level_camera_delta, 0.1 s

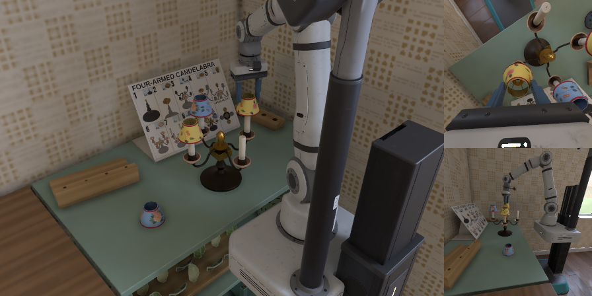R 84 635 1234, 1 100 0, -96 1 -29, 54. Base. Camera 928, 0 56 83, 100 1 0

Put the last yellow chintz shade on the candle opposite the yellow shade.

R500505500500500500496 B500500500
